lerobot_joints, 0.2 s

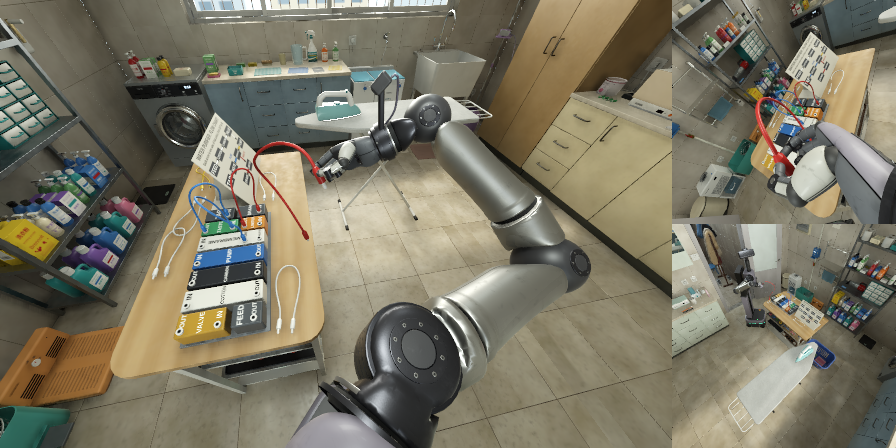R joints 97 122 116 119 -40 -71 69, 312 -308 1231, 22 94 -25, 82 -32 -48, 2, tips 13 29 90, 15 49 92, 5 38 52, -9 36 47. Torso joints 793. Base. Head -54 48. Camera 91 -70 1464, 40 -54 -74, -81 -59 -1
{"j1.pos": 96.7, "j2.pos": 122.2, "j3.pos": 116.4, "j4.pos": 119.3, "j5.pos": -40.0, "j6.pos": -70.7, "j7.pos": 69.0, "grip.pos": 2, "thumb_x.pos": 13.1, "thumb_y.pos": 28.7, "thumb_z.pos": 90.3, "index_x.pos": 15.4, "index_y.pos": 48.7, "index_z.pos": 91.8, "middle_x.pos": 5.4, "middle_y.pos": 37.8, "middle_z.pos": 52.3, "ring_x.pos": -8.6, "ring_y.pos": 36.2, "ring_z.pos": 47.2, "t1.pos": 792.8, "forward.pos": 0.0, "left.pos": 0.0, "turn_left.pos": 0.0, "pan.pos": -53.8, "tilt.pos": 47.9}

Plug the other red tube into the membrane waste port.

{"j1.pos": 96.7, "j2.pos": 122.0, "j3.pos": 116.4, "j4.pos": 119.2, "j5.pos": -40.0, "j6.pos": -70.6, "j7.pos": 69.0, "grip.pos": 0, "thumb_x.pos": 14.9, "thumb_y.pos": 44.6, "thumb_z.pos": 82.0, "index_x.pos": 19.2, "index_y.pos": 31.7, "index_z.pos": 79.2, "middle_x.pos": 5.4, "middle_y.pos": 37.9, "middle_z.pos": 52.3, "ring_x.pos": -8.5, "ring_y.pos": 35.8, "ring_z.pos": 47.6, "t1.pos": 792.8, "forward.pos": -1.8, "left.pos": -1.1, "turn_left.pos": -0.1, "pan.pos": -53.8, "tilt.pos": 47.9}
